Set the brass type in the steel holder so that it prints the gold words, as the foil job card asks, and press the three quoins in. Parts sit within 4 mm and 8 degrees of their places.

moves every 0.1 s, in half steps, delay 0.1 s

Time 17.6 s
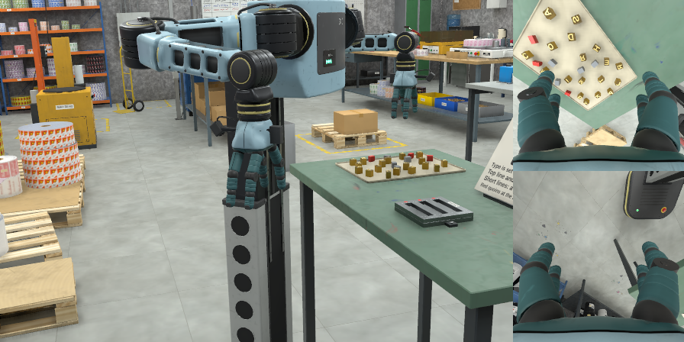C515 R499573502500600500546500589111t519434631i519566631m481566631r481434631e443507552 L619573711501600500454500411112t519566631i519434631m481434631r481566631e547516736

hold
hold
hold
hold
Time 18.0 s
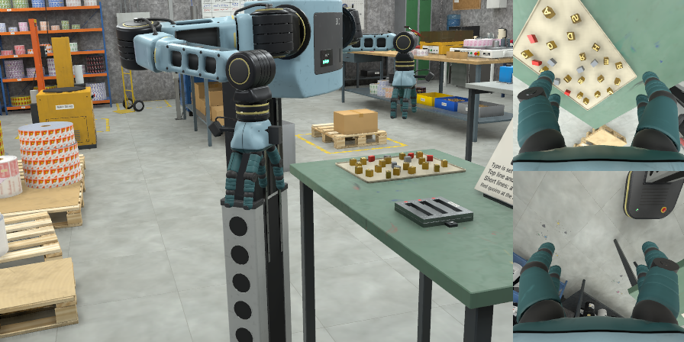C515 R500573502500600500546500589111t519434631i519566631m481566631r481434631e443507551 L620573711500600500454500411112t519566631i519434631m481434631r481566631e547516736

L496496501501502498500
L500486506497518495500
L507476517494536492500
L510468528489560488500e469502490
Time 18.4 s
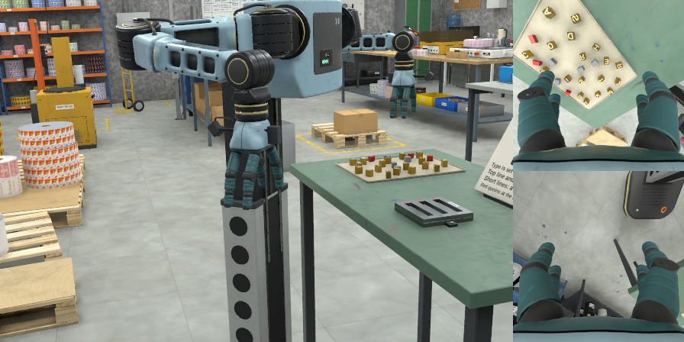C515 R500573502500600500546500589111t519434631i519566631m481566631r481434631e443507552 L619573711501600500453501412112t519566631i519434631m481434631r481566631e547516736

L510466541486578485500e468508488
L510466547482588484500e474510490
L511470552480594483500e485510493
L512472554477596487500e506510500
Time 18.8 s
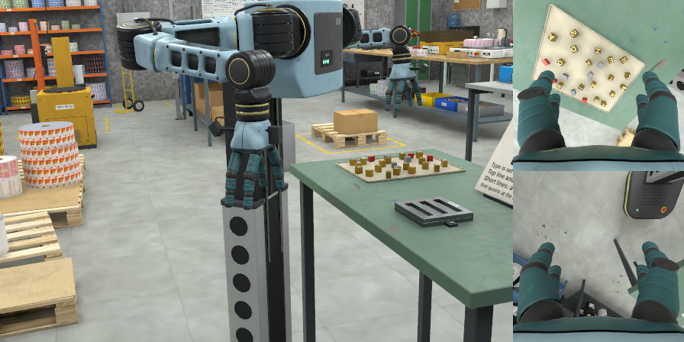C515 R500573502500600500546500589111t519434631i519566631m481566631r481434631e443507552 L621567716507599491424499435112t519566631i519434631m481434631r481566631e542516734

L514476557474596490500e523506507
L513480559473598494500
L515482559474598496500e559476520
L514486561473598500500e570452524
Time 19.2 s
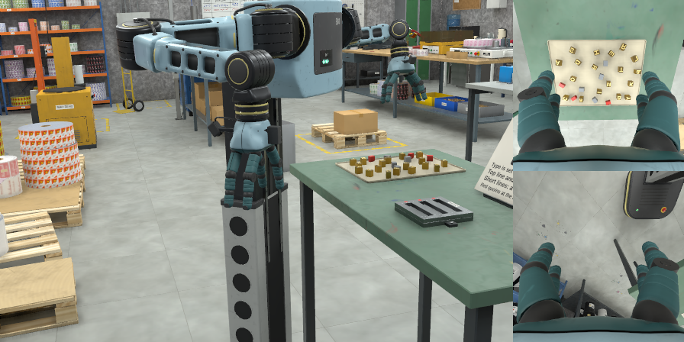C515 R500573502500600500546500589111t519434631i519566631m481566631r481434631e443507552 L622563725504597475402499481112t519566631i519434631m481434631r481566631e545517735

L516490562474594502500e587444523
L516498557480578504500e584450518
L517504547484558503500e570454511
L511508531493536502500
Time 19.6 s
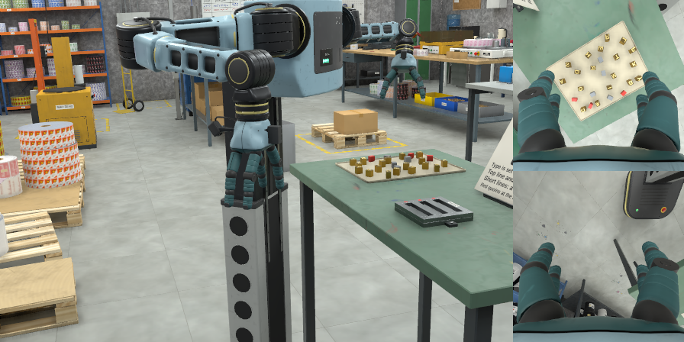C515 R500573502500600500546500589111t519434631i519566631m481566631r481434631e443506552 L624561734488592463405500532112t519566631i519434631m481434631r481566631e557510738

hold
L503502505
hold
hold
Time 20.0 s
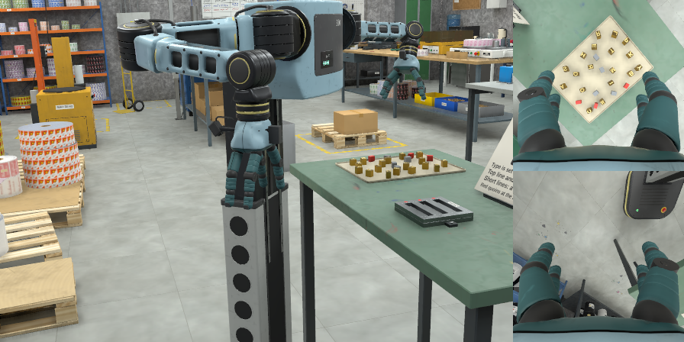C515 R500573502500600500546500589111t519434631i519566631m481566631r481434631e443508552 L625562739481591462411500546112t519566631i519434631m481434631r481566631e563506739

hold
L497504495500506500500t500494500i500506500m500506500r500494500
L493510487500514500500t500488500i500512500m500512500r500488500
L488522479500522500500t500488500i500512500m500512500r500488500
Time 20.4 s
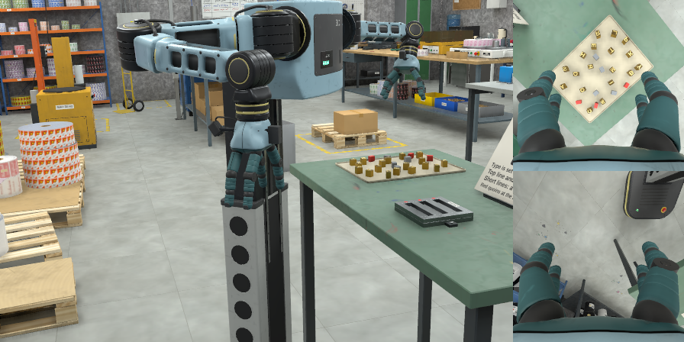C515 R500573502500600500546500589111t519434631i519566631m481566631r481434631e443508552 L625563738480591463412500547109t519562631i519437631m481437631r481563631e563506739

L486532472500528500500t500489500i500511500m500511500r500489500
L484540470500532500500t500489500i500511500m500511500r500489500
L483546467500534500500t500489500i500511500m500511500r500489500
L485548468500534500500t500489500i500511500m500511500r500489500
